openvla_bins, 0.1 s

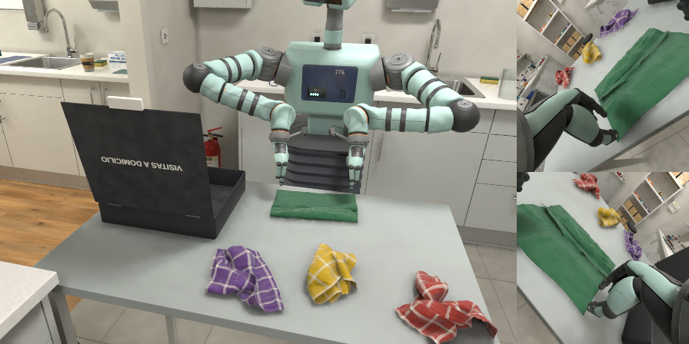R 72 22 1227, 0 88 48, -10 48 -87, 16, tips 13 19 105, 13 59 105, 5 37 63. L 284 33 1208, -1 88 48, 10 -48 87, 16, tips 13 -19 105, 13 -59 105, 5 -37 63. Base. Camera 598, 1 -90 -43

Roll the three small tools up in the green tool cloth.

128 128 128 128 128 128 50 128 129 128 128 128 128 128 128 128 128 128 128 128 128 128 51 128 127 128 128 128 128 128 128 128 128 128 128
